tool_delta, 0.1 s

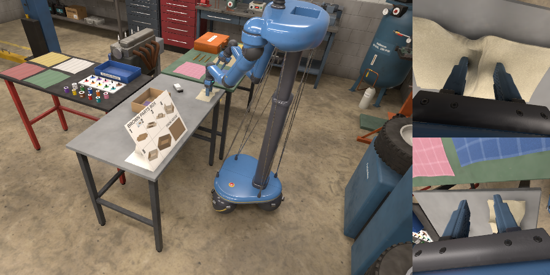R 159 931 2089, -39 91 17, 83 42 -37, 41. L 82 1079 1918, 0 100 0, -41 0 -91, 44. Base. Camera 1093, 4 62 78, 100 -6 0

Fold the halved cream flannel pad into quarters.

R500500500 L501500503500500500499 B500500500
